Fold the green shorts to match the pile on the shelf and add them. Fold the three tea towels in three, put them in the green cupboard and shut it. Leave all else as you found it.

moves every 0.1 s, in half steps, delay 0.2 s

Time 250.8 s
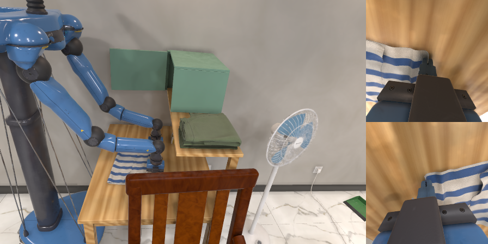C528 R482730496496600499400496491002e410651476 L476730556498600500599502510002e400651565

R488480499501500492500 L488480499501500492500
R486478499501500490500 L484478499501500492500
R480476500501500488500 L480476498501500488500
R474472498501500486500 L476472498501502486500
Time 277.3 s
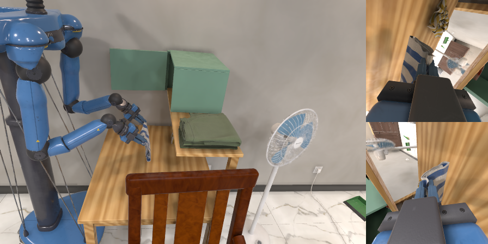C528 R468674511576560524446579471011e357662458 L459674566572567519561426527009e344662574

R524428546502498478500 L532428548503496482500
R522428551502498480500 L528428550503498482500
R520428555504498480500 L526428550503498482500
R520428557504498480500 L522428552503496482500
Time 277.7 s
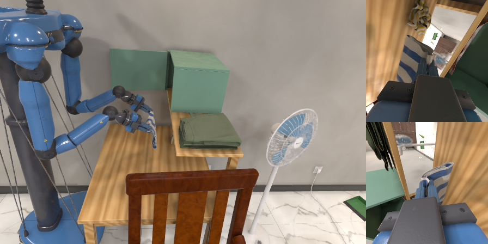C528 R473658520585546526461588474011e364663462 L468658576581555521550417526009e350663571

R518428555503498482500 L520426553503496482500
R516426555503498482500 L520426555503496482500
R516428557504498480500 L520428555503496482500
R514434555505498482500 L516434553503496484500
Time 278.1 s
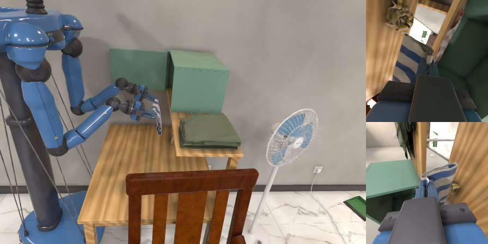C528 R478642533590532528475594476011e373663470 L473642588587543523537411526009e357663571

R512440553503498484500 L514440551503498486500
R510450549503502488500 L511450545501498488500
R507456546503504490500 L509456541501498492500
R505460544501504492500 L507460542502500494500
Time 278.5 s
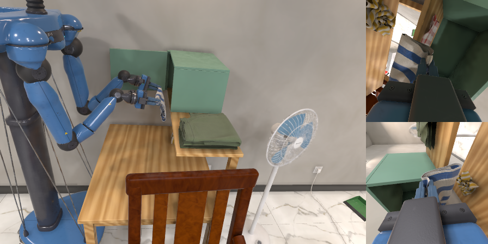C528 R481628545594518530488597478011e380660479 L477627600591531526525406525009e365662573

R503462546501504492500 L505462542502500496500
R503462546501504492500 L505464542502500496500
R503464544501504492500 L505464542502500494500
R503472536502504494500 L503470534502500494500
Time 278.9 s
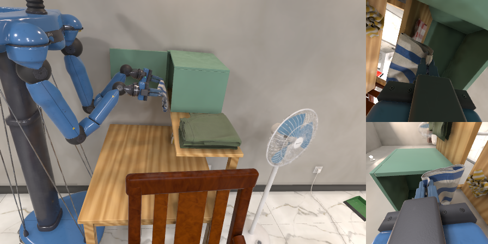C528 R483617557596510527495598480011e387656491 L479617610593526527520405524009e374661578

R502480526502502496500 L502478524
R499488512502500498500 L501488510
hold
R500498498
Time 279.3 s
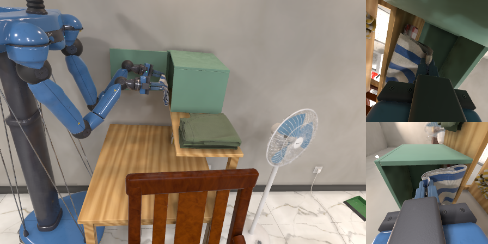C528 R484612564597506524498598481010e389654496 L480612617594523527517404523009e378660581

hold
hold
L500500502
hold
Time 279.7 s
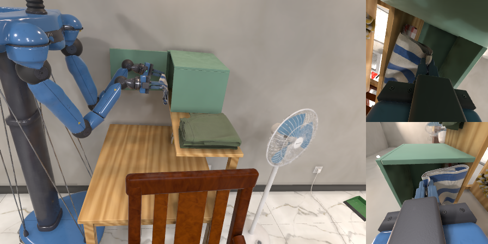C528 R484611564597506525499598482010e389654496 L480611617594523527517404523009e378659581

hold
hold
R506500506500502500500 L506498506
R517500513500504500500 L515500513500500498500
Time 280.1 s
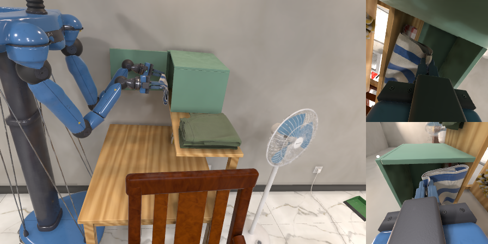C528 R484612564597506525499598482010e389654496 L480612617594523527517404523009e378659581

R528500522500506500500 L526500520
R536500525500508500500 L534500524502500498500
R546500525500508500500 L546502523502500498500
R554502522500508498500 L554502522500502498500
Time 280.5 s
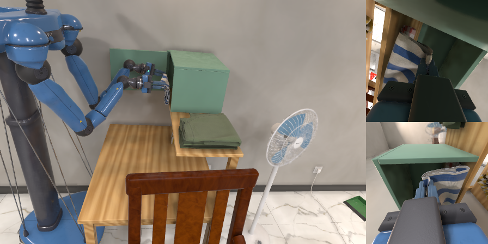C528 R487612567597506522498598482010e391652499 L483611620594522527516404523009e380659582

R558502520500508498500 L559500518500502496500
R561502517500508498500 L561502517
R565502515 L563504515502502498500
R567502513500504500500 L567504513
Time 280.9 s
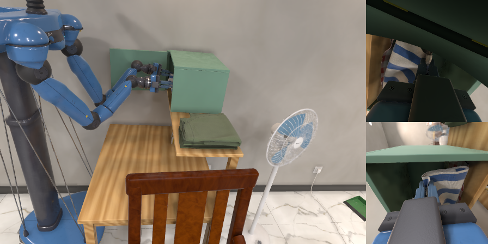C528 R499612572599505515498598482010e398646506 L495612625594520526514404522009e387656586

R567502511 L569506509500502500500
R569504511 L569508509
R567506507500500500500 L565510509500502500500
R563506507500502502500 L563512507
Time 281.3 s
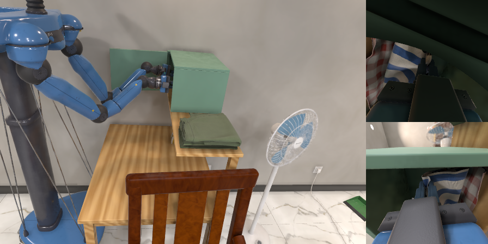C528 R514613575599504511498598482010e407637512 L510613628595519525514403522009e397651588

R555508506500500506500 L553516506500500502500
R544512505499500508500 L542518505498500504500
R534516503499500510500 L532522504498500506500
R524520502499500514500 L522526502499500510500
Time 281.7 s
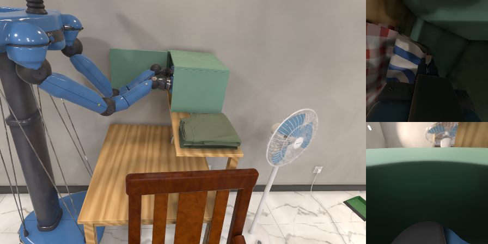C528 R528614577599506511496598482010e416628515 L524616630595520524515403522009e405646590

R508524499499500516500 L506524502497500512500
R494524498497500516500 L492524501495500516500
R482524497497500516500 L484524499495500516500
R478524496499500518500 L480520500497500516500
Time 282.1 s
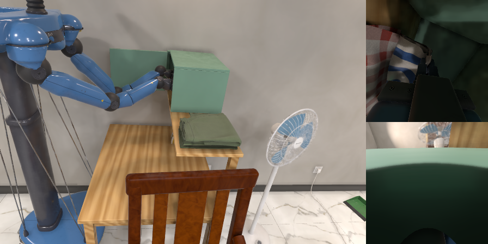C528 R534619577598516510486597481011e420623516 L529622630593527523522405523009e408643591

R475526494501500518500 L476522500497500518500
R473528494501500518500 L476522498497500518500
R471530494500502520500 L478522498497500518500
R471526494500502520500 L476522498498500520500
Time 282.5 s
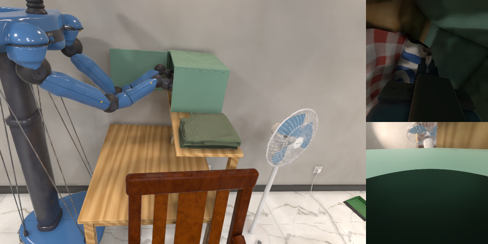C528 R530625577595529510474594481011e418625516 L525627630589540523534410526009e408643592

R471526494501502518500 L476520498498500520500
R471526494501502520500 L476520498499500518500
R473524494502502520500 L476520498499500518500
R475522494501502520500 L478520498499500518500
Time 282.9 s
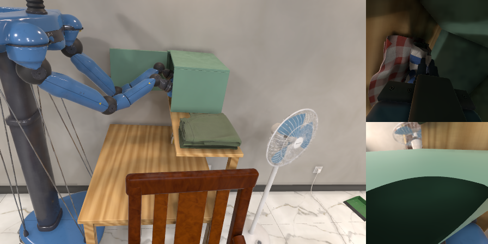C528 R524631575590542509460590481011e416628515 L520632630582553522547416527009e408643592

R475522492504504522500 L480520500499500518500
R477522494504504522500 L480520500499500518500
R482518495501502516500 L482516497501500512500
R486514495501502510500 L486514497501500508500
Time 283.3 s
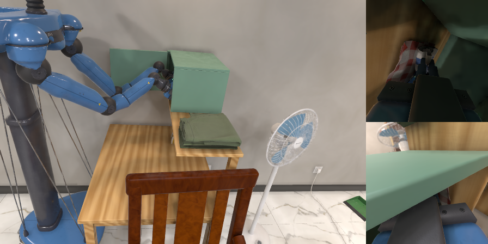C528 R517637574581558509444581485011e416628514 L514637630573565521559424528009e409642592

R490514495503502508500 L488514499500500506500
R492514497503502508500 L488512499500500506500
R494512498502502506500 L490510499
R494508498500502504500 L494508498500500504500
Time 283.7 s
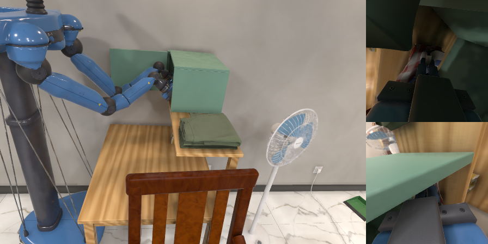C528 R514641573576564508437577486011e416629514 L511641629569569522564428527009e408643592

R496504498
R498500500500500502500
hold
hold
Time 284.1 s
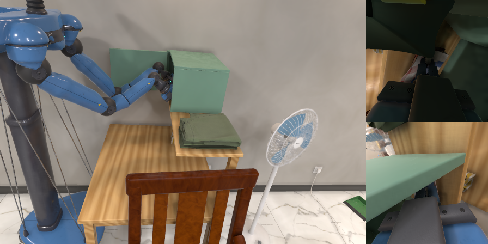C528 R513642573575566508435575487011e416629514 L510642629567571522566430527009e408643592

hold
R496500498 L492500499
R492498499500500498510 L484498497500500500510
R490496499500500498505 L484496497502500498507
